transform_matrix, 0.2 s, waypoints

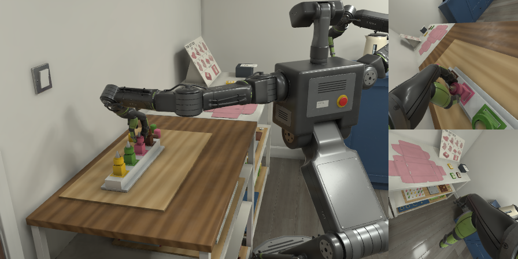R 382 -306 314, 0 0 -100, 100 0 0, 96, tips 15 -12 123, 21 106 124, 4 106 125, -13 107 122, -28 104 102. L 219 650 114, 1 0 -100, -60 80 -1, 27, tips 15 -25 124, 24 -68 125, 6 -66 125, -10 -43 56, -22 -42 51. Base. Camera -1220 925 707, 88 -31 -36, -34 -94 -3
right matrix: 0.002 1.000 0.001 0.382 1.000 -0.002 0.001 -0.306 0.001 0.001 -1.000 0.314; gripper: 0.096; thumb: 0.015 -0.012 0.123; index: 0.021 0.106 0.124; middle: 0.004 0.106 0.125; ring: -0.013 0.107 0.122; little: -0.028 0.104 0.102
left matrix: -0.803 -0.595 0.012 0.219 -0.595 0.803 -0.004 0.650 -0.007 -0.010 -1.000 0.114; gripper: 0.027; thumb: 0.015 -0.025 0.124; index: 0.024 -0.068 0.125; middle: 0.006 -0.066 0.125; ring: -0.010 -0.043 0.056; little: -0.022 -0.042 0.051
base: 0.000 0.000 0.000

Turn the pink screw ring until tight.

right matrix: 0.002 1.000 0.000 0.383 1.000 -0.002 0.002 -0.306 0.002 0.000 -1.000 0.314
left matrix: -0.782 -0.623 0.007 0.218 -0.623 0.782 0.002 0.650 -0.007 -0.003 -1.000 0.114; gripper: 0.012; thumb: 0.015 -0.031 0.123; index: 0.023 -0.065 0.124; middle: 0.006 -0.064 0.124; ring: -0.011 -0.043 0.056
